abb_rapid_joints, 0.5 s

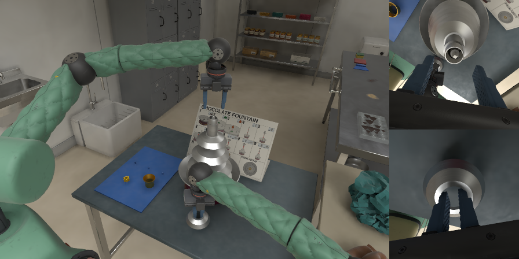R joints 88 59 -91 134 -93 89 -138, 550 -221 73, 0 0 -100, 54 -84 -1, 14. L joints 119 9 -93 76 117 -98 -84, 768 -164 440, 0 0 -100, 47 -88 0, 58. Torso joints 478. Base. Camera -51 -490 885, 76 37 -54, 46 -89 3
T_ROB_R: MoveAbsJ [88.2,59.5,-90.7,134.4,-92.5,89.0,-137.8], vmax, fine, tool0;
T_ROB_R: g_MoveTo 14.4;
T_ROB_L: MoveAbsJ [119.0,8.6,-93.1,75.8,117.0,-97.6,-83.6], vmax, fine, tool0;
T_ROB_L: g_MoveTo 58.0;
Set_torso [477.6];
Set_base [0.0,0.0,0.0];

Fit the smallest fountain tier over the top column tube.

T_ROB_R: MoveAbsJ [90.4,41.9,-89.3,126.1,-89.5,90.8,-126.5], vmax, fine, tool0;
T_ROB_R: g_MoveTo 20.0;
T_ROB_L: MoveAbsJ [119.0,8.5,-93.0,75.8,117.0,-97.7,-83.4], vmax, fine, tool0;
Set_base [-0.1,0.0,0.0];
